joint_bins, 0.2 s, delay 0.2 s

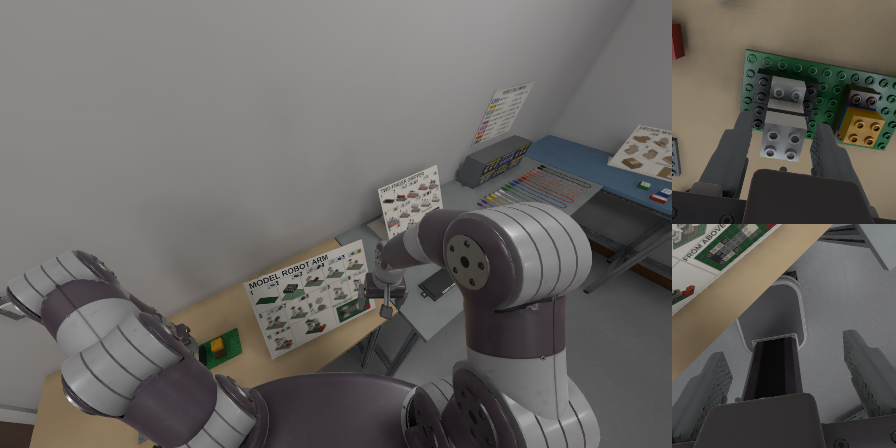R joints -13 0 26 123 0 32 13, 325 -127 268, 0 0 -100, 0 -100 0, 94. L joints 55 37 30 100 1 12 -28, 261 475 89, 0 0 -100, 46 -89 0, 49. Torso joints 843. Base. Camera 24 1 873, 72 -1 -69, -1 -100 0

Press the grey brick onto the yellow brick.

128 128 128 128 128 128 128 255 128 118 124 133 127 137 129 134 128 128 128 128
